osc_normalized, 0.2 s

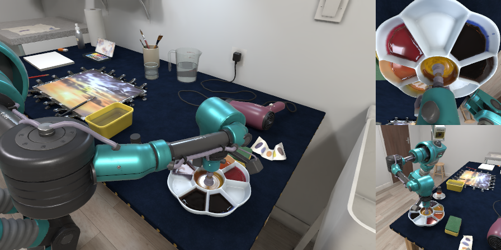R 344 -556 40, 0 0 -100, -94 -34 0, 0. Camera 24 -730 454, 65 50 -57, 63 -78 3

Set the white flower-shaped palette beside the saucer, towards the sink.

[-0.033, -0.042, -0.045, 0.000, 0.000, 0.000, 1.00]
